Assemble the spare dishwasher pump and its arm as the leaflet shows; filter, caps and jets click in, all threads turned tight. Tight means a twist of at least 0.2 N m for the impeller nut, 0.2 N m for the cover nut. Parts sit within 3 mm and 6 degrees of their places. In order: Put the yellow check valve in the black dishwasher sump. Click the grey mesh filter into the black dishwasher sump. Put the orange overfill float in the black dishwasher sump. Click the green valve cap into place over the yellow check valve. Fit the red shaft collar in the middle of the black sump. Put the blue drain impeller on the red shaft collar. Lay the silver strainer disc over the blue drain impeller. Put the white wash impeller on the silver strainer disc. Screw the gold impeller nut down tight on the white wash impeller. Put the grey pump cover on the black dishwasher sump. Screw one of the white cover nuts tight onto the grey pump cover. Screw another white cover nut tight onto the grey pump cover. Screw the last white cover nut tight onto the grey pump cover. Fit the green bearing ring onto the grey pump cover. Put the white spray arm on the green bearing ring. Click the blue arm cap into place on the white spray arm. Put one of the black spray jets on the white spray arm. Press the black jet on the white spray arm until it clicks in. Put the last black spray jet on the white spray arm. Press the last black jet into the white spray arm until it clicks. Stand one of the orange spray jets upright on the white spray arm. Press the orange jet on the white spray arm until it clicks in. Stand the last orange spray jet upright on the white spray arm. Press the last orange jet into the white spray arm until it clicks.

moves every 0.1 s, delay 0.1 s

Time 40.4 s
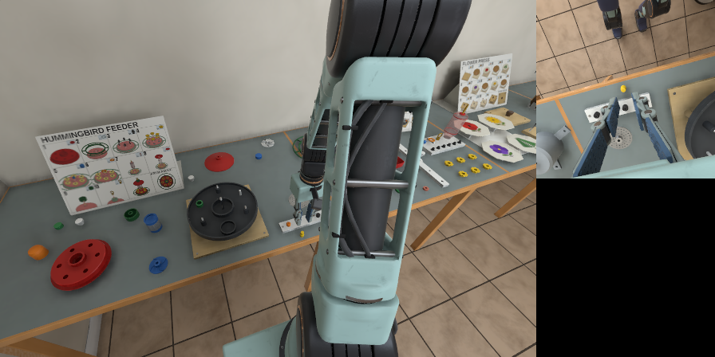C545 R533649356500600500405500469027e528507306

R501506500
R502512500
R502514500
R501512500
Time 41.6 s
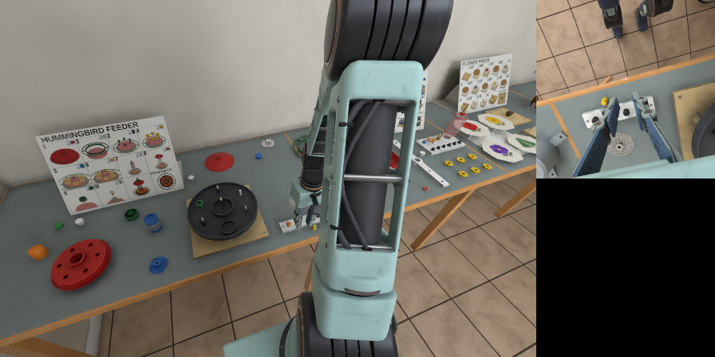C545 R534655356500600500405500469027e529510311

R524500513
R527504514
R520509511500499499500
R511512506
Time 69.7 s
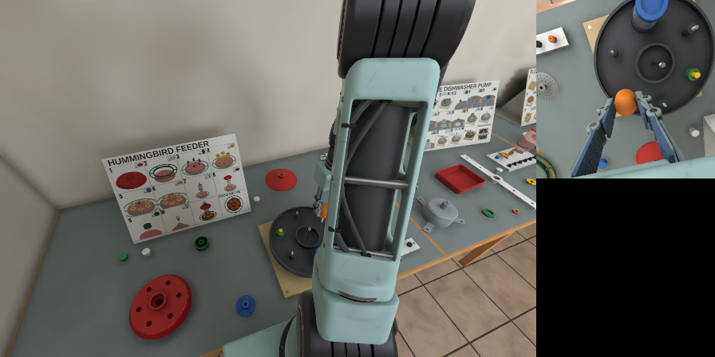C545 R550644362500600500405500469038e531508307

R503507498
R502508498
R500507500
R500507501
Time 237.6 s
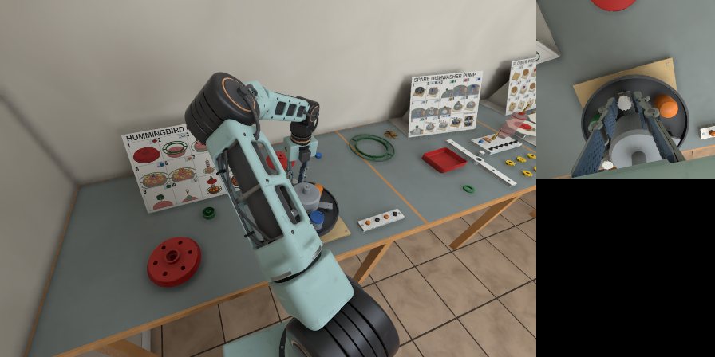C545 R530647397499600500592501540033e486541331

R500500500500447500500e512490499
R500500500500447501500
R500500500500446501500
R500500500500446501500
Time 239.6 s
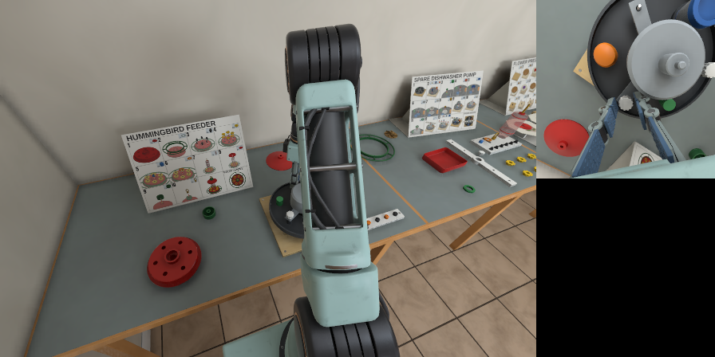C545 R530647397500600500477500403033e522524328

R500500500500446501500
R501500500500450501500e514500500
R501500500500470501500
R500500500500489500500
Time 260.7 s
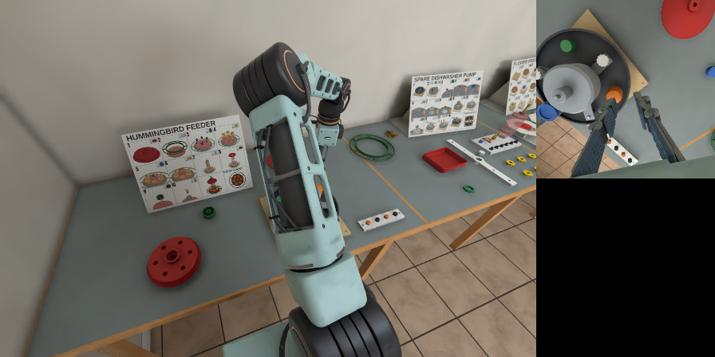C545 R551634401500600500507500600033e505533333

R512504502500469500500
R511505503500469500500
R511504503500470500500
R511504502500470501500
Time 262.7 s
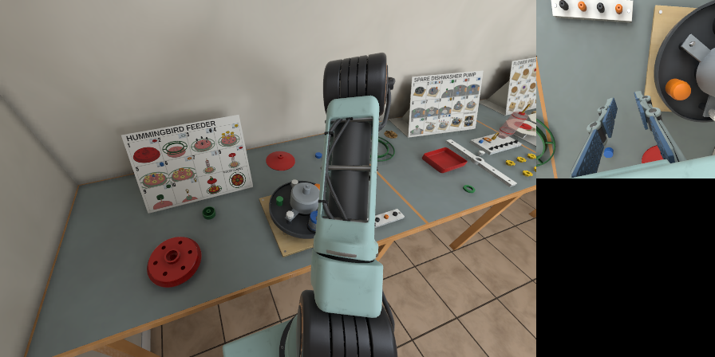C545 R576644406500600500423500436036e538535337

R512505502500469501503
R511505502500470501500
R511506502500470500500
R511505503501470500500
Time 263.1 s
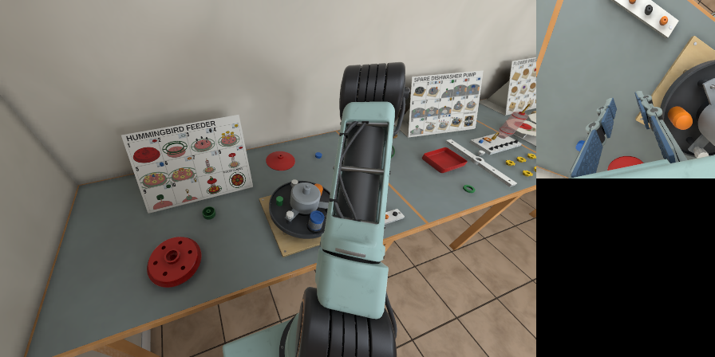C545 R581647407500600500460500408039e545538337

R511505502501470500500
R510504502500476500500e508506501
R506503502500482500500
R502501501500490500500
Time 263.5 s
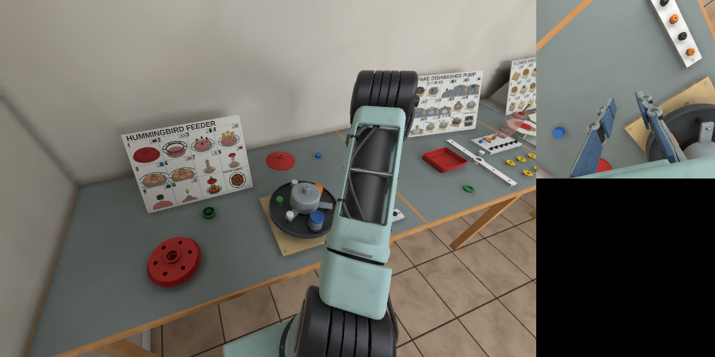C545 R586649408500600500499500400039e550541337

hold
hold
hold
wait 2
B500497500
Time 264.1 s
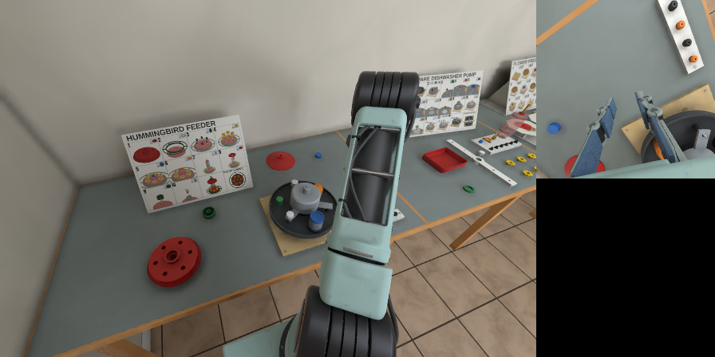C545 R586649408500600500505500400039e551541337

B500495500
B500493500
B500491500
B500488500
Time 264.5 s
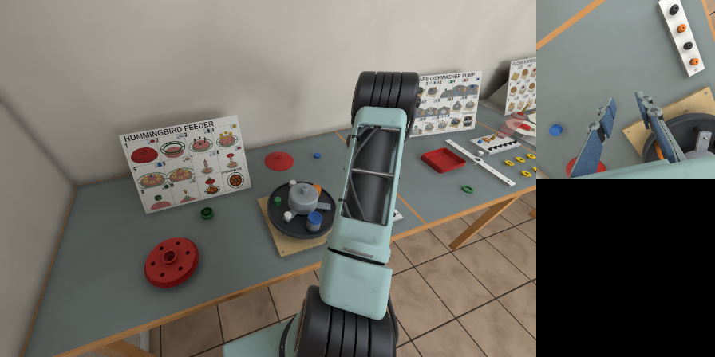C545 R586649408500600500505500400039e551541337

B500486500
B500485500
R500500500 B501483500
B501481500
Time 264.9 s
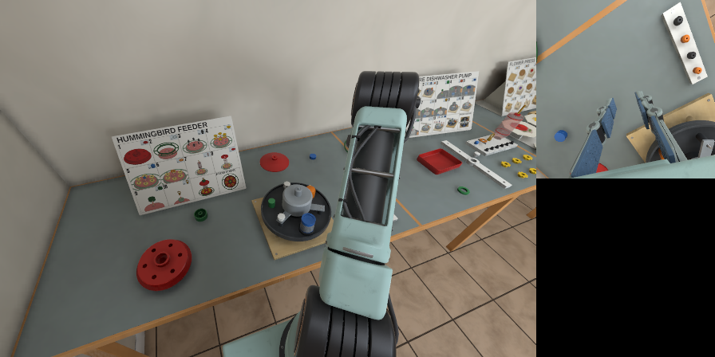C545 R586649408500600500505500400039e550541337

B500479500
B500477500
B500475500
B501474500
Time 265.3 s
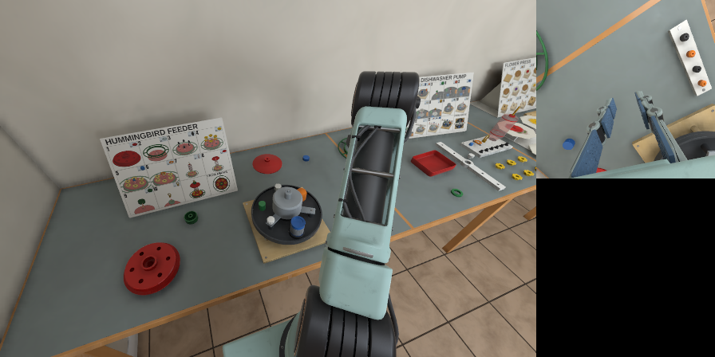C545 R586649408500600500505500400039e550541337

B501472500
B500471500
B500470499
B500469499
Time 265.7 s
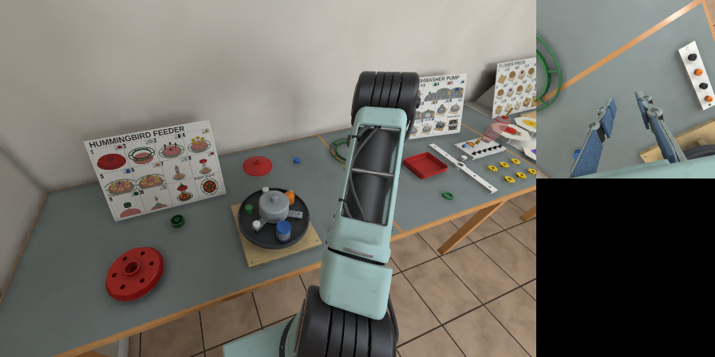C545 R586649408500600500505500400039e549541337

B501467500
B501465500
B501465500
B500464500
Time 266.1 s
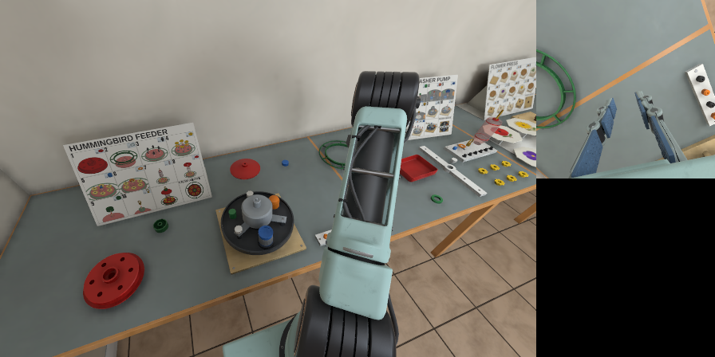C545 R586649408500600500505500400039e549541336

R500500500 B500463500
B501462500
B501462500
B500461500
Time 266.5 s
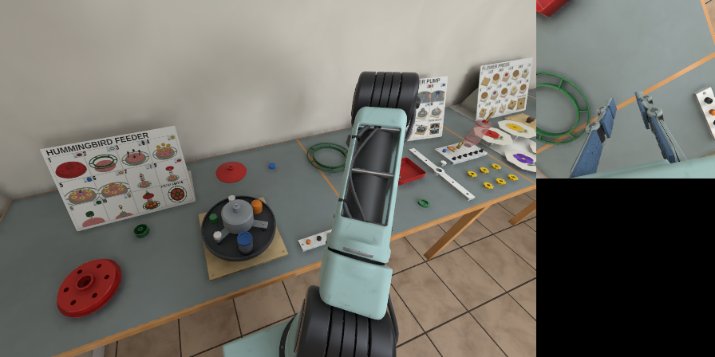C545 R586649408500600500505500400039e549541336

B500461500
B501460500
B501459500
B501460499
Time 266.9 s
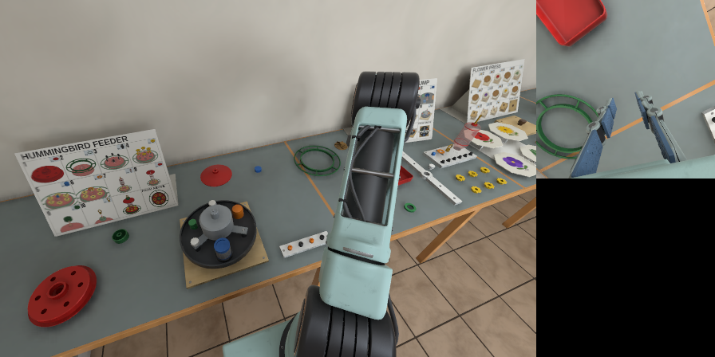C545 R586649408500600500505500400039e549541336

B500460499
B500459500
B501460500
B501461500
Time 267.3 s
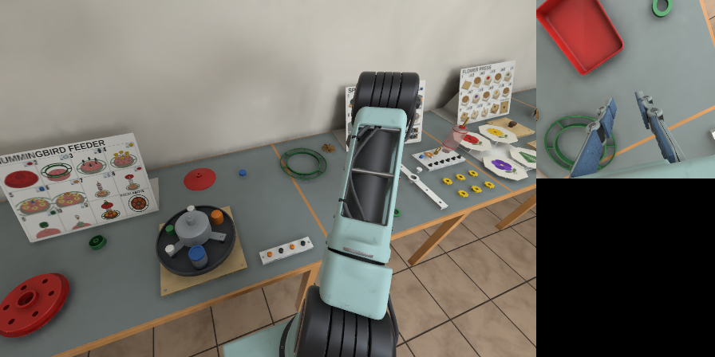C545 R586649408500600500505500400039e549541337

B501461500
B501461500
B500461500
B500462500
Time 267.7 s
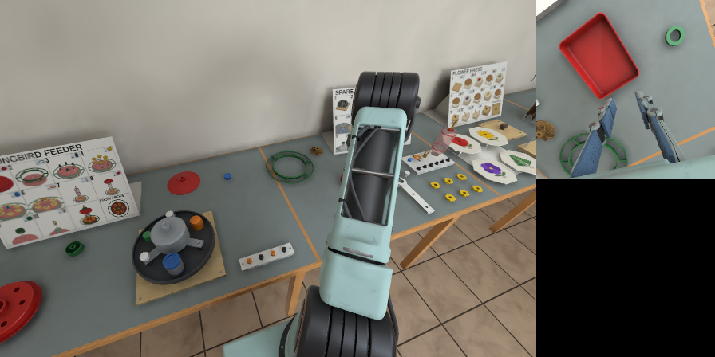C545 R586649408500600500505500400039e549541337

B501463500
B501465500
B500466500
B500467500
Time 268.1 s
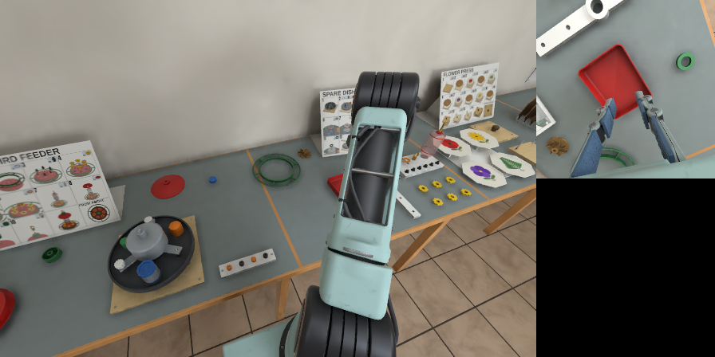C545 R586649408500600500505500400039e549541336

B501468499
B501469499
B500470500
B500472500
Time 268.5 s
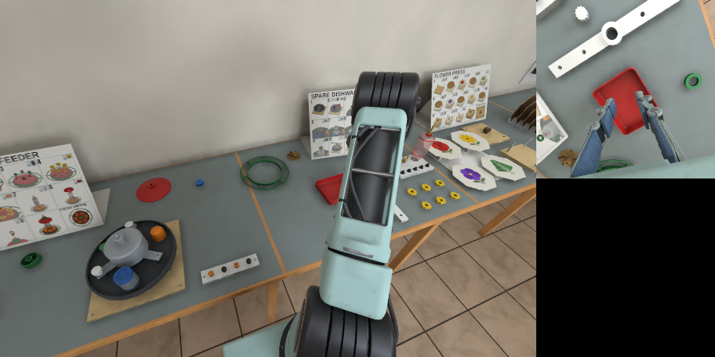C545 R586649408500600500505500400039e550541337

B500474500
B501476500
B501478500
B500479500
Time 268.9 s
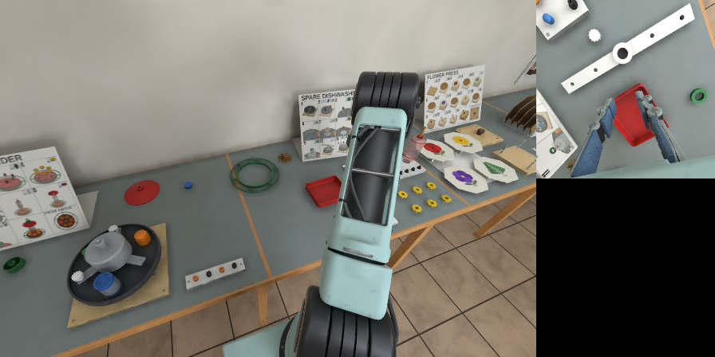C545 R586649408500600500505500400039e550541337

B500481500
B500482500
B500484500
B500487500
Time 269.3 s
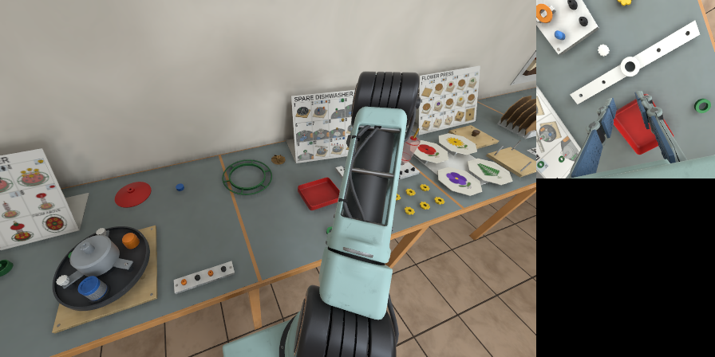C545 R586649408500600500505500400039e550541337

B501489500
B501491500
B500492500
B500494500
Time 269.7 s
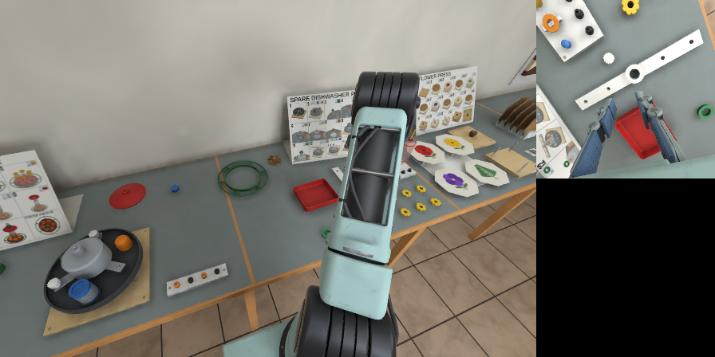C545 R586649408500600500505500400039e551541337

hold
hold
hold
hold
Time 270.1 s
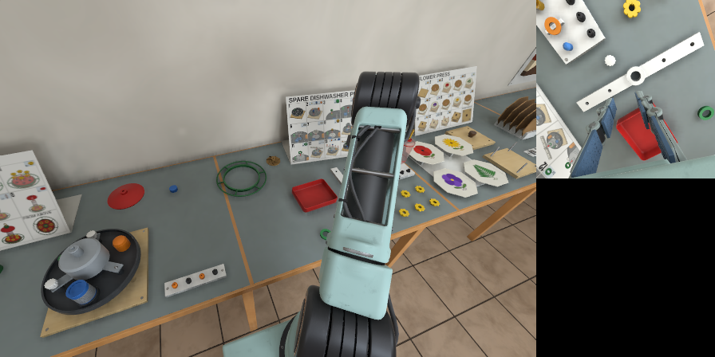C545 R586649408500600500505500400039e551541337

R501500500
R507500502
R515501504
R526504507
R533507510
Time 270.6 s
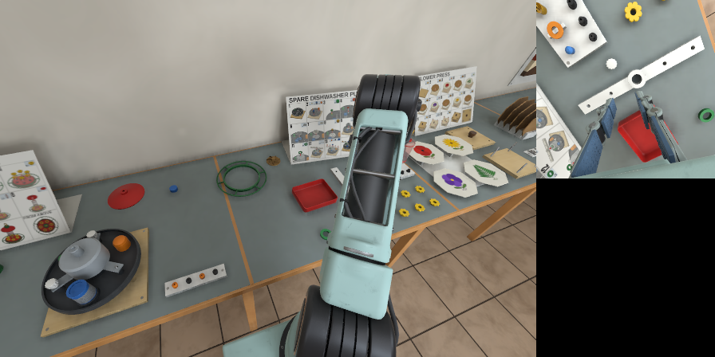C545 R590649409500600500505500400039e553543338

R534515510
R528521509501499500500
R517521506
R508516503
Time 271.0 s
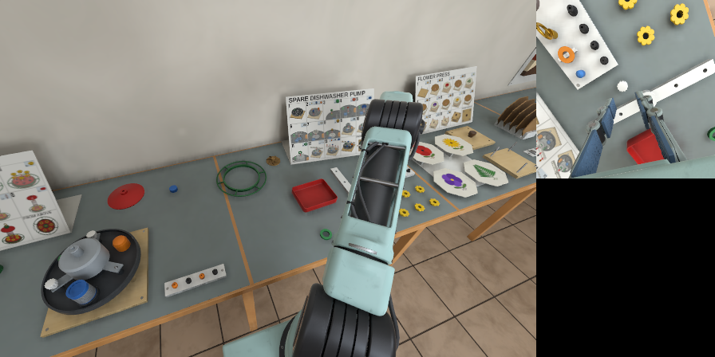C545 R603655412500600499505499400039e561557341

R502508501
hold
R500499500500500500500
hold
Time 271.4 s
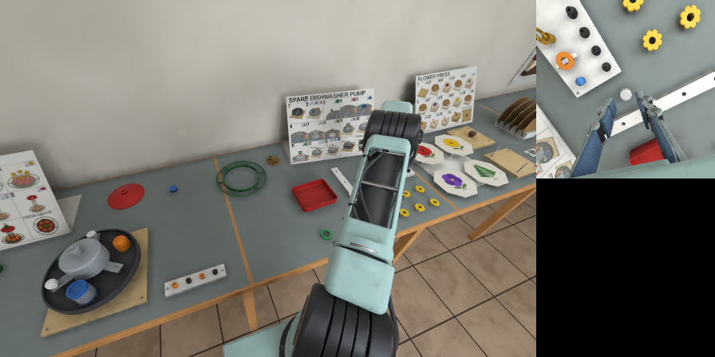C545 R605659413500600500506500400039e563561341

hold
R500507500500502500500
R501514500500505500500
R501518499
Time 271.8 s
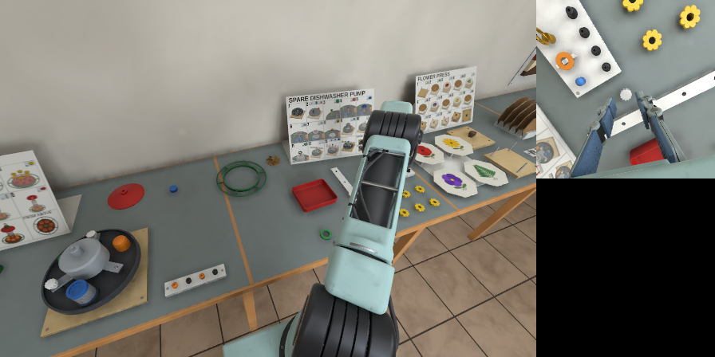C545 R605660413500600500505500400039e563562342

R501518499501502500500
R500516500
R500513500
R500508500
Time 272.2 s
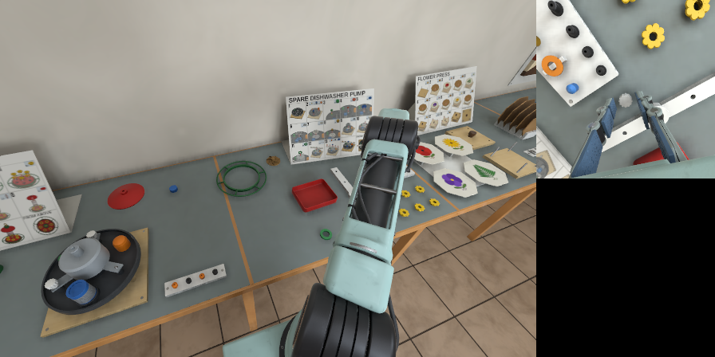C545 R605667413500600500500500400039e564566342

hold
hold
R500499500500500500461
hold
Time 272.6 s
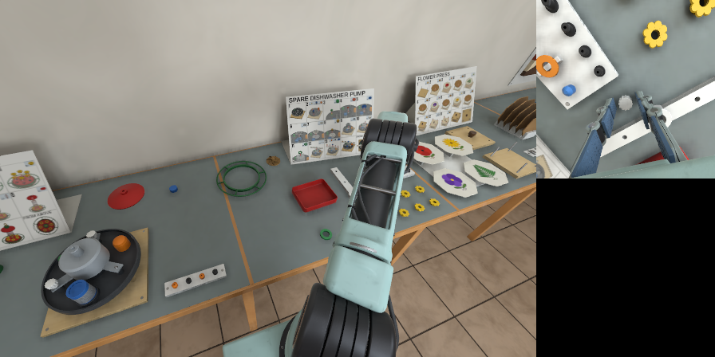C545 R605670413500600501501501400039e564567342

hold
hold
hold
hold
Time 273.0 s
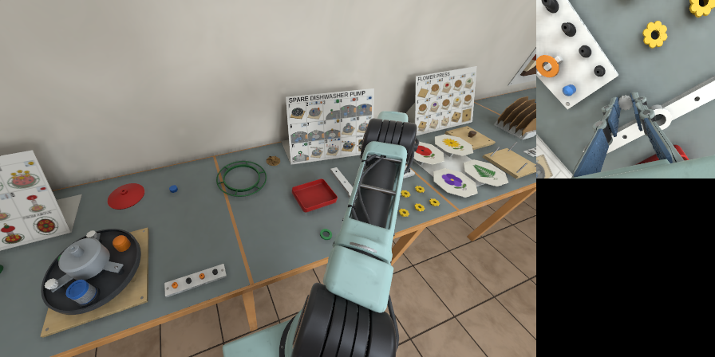C545 R605669413500600500500500400023e564567342

R500499500
R500492500
R498482499
R490470495500498500500
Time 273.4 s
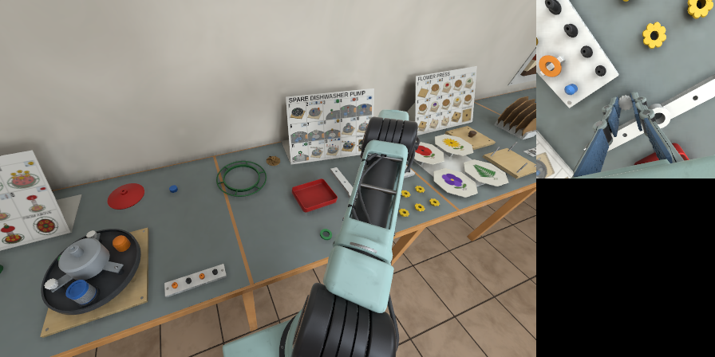C545 R605667413500600501500501400023e564566342

R481463491499496500500
R470465486499494500500
R460471482499493500500
R455479479499492500500e471457486
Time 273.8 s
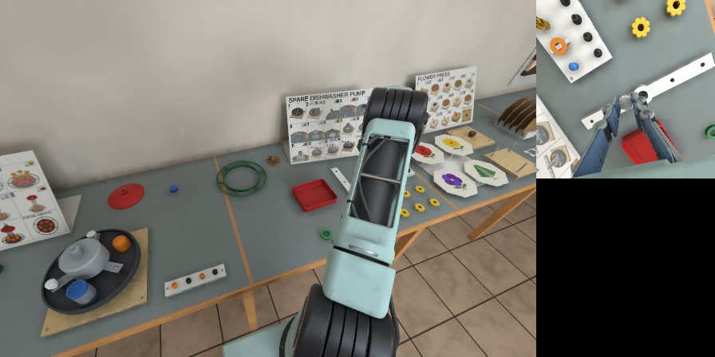C545 R595653408500600501507501400023e559549338

R453485478499491500500
R452492477499491500500
R452495477499491501500
R452496478499491501500
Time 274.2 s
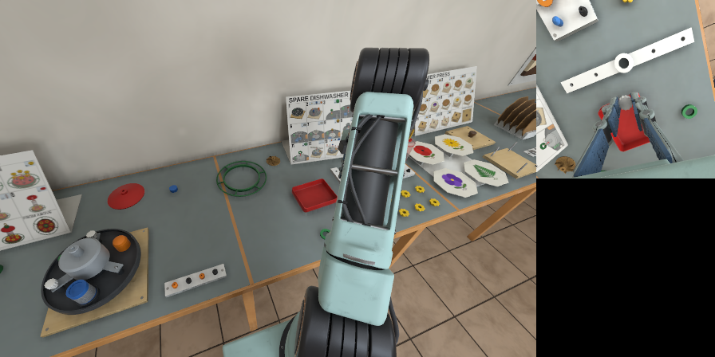C545 R574647399501600501520501402023e546531332

R451496477499491500500
R452497477499491500500
R452497478499491501500
R452497478499491501500
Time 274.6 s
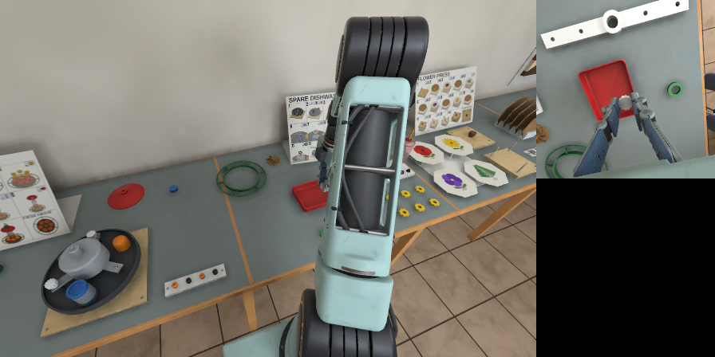C545 R553646389500600501534500406023e537521324

R452497477500491500500
R451497477500491500500
R452497477499491500500e479489486
R453497478499491501500e479490486
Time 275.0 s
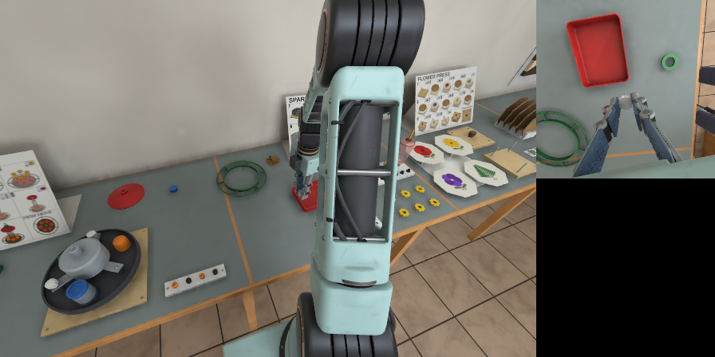C545 R531644380501600501546501411023e528514317

R451497477499490501500e481491486
R452497477499491500500
R452497478500491500500
R452497478500491501500
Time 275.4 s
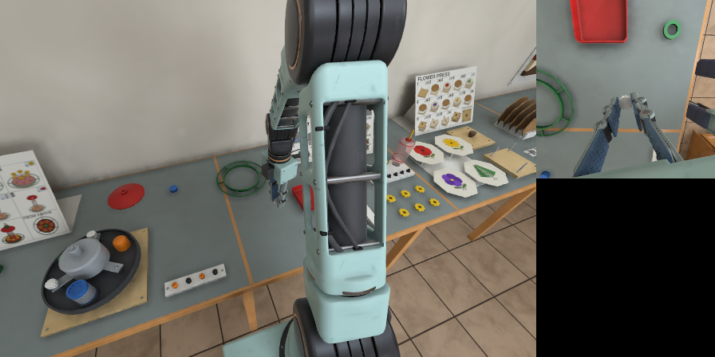C545 R510643370501600500558500419023e519510311

R451497477500491501500
R452497478499491500500
R452497478499491500500
R452497477500491500500
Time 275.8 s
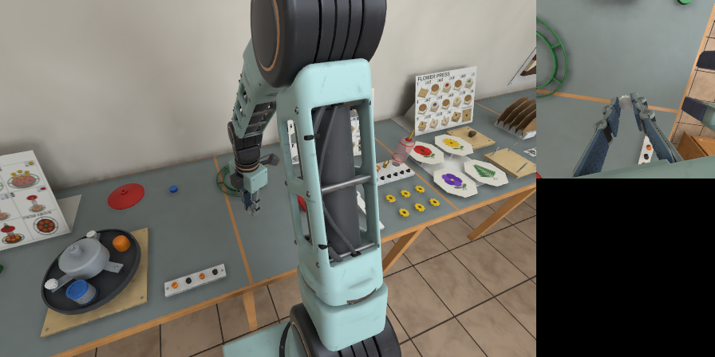C545 R488642361500600500569500428023e512508306

R452497477500491501500
R451497477500490501500
R452498478499490501500
R451498477499491500500
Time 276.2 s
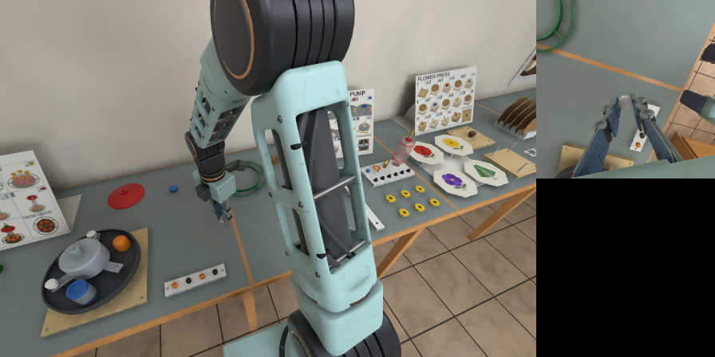C545 R467640351500600500579500439023e505508303

R451498477500491500500
R451497477500491501500
R451497477500491501500e477506494
R451497478500491501500
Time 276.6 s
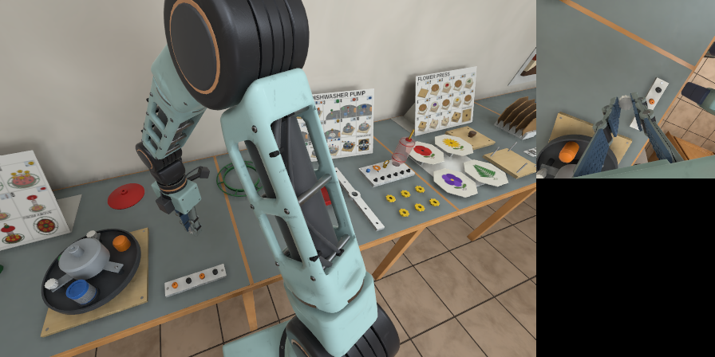C545 R445639342500600500587500450023e496510302

R451498477500491501500
R452497478500491501500
R451497477500491500500
R451498477500491500500
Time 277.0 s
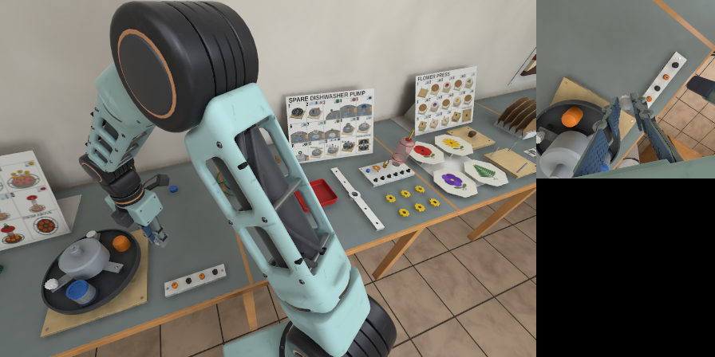C545 R423638332500600500593500462023e486514300

R451499477500491501500
R454502479500491501500
R459507481500492501500
R471512486500494501500
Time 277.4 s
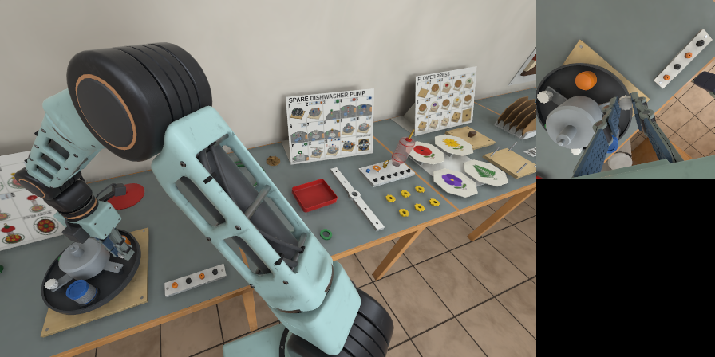C545 R402638323500600500597500475023e474521299

R485514493500497501500
R495509498
hold
hold
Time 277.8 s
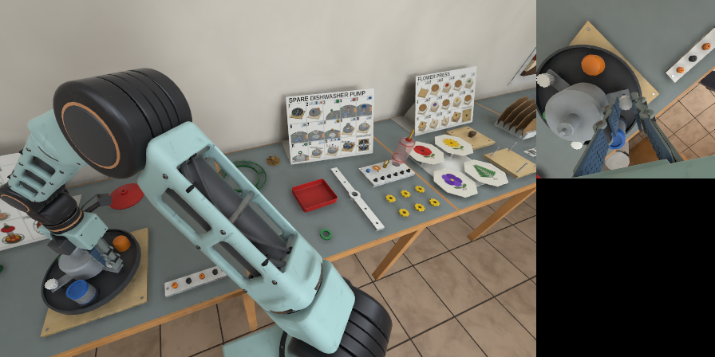C545 R396643320500600500598500479023e468527299

hold
R498503501
R497506501
R498507500
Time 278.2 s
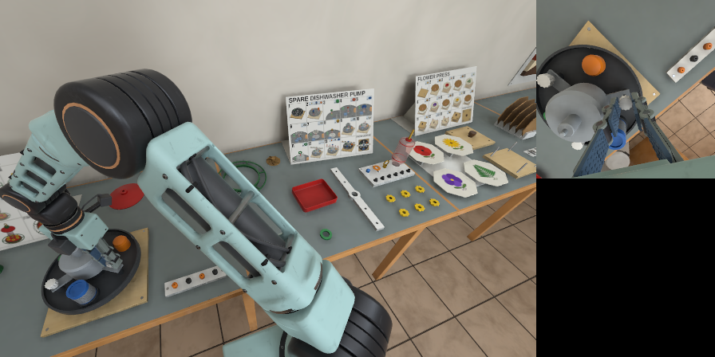C545 R396644320500600500598500479023e468527300

R500507500
R500507500
R500507500
R500504500
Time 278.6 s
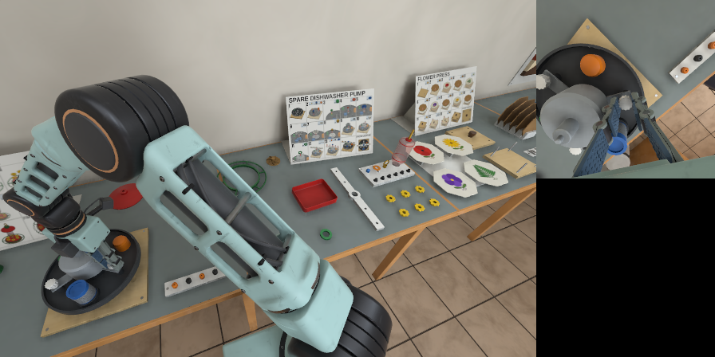C545 R395647320500600499598500479023e466529300

hold
hold
R500502501501523500500
R500502501501546499500
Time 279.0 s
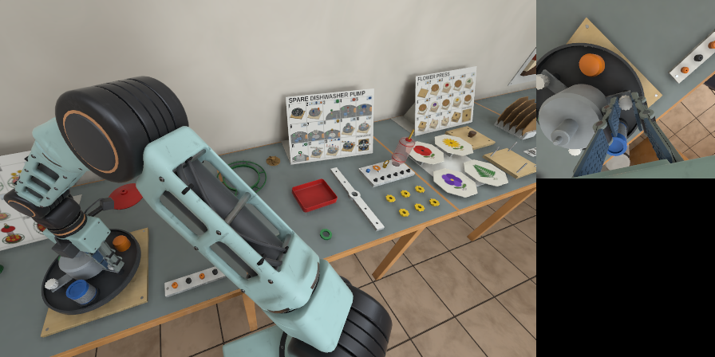C545 R395647320500600500597500475023e466529300

R500502501501554499500e491499481
R500502501501554499500
R500502501501555499500
R500502501500556499500
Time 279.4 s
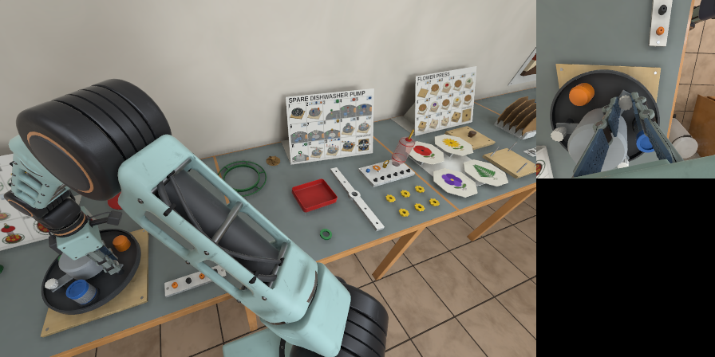C545 R395647320499600500550500413023e463528294

R500502501500556499500
R500502501500556499500
R500502501500555499500
R500502501500555499500
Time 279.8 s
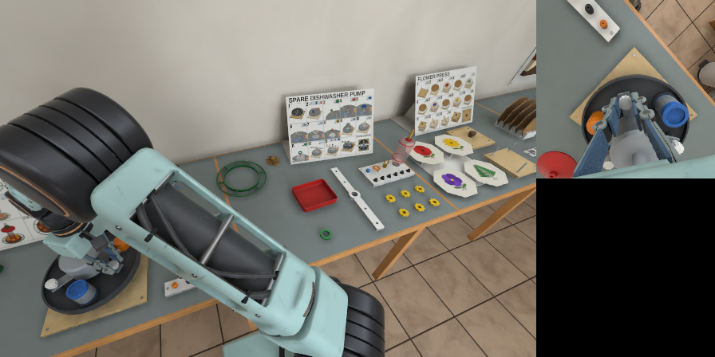C545 R395647320499600500469499405023e461528288

R500502501500554499500e491505482
R500502501500555499500
R500502501500555499500
R500502501500556499500
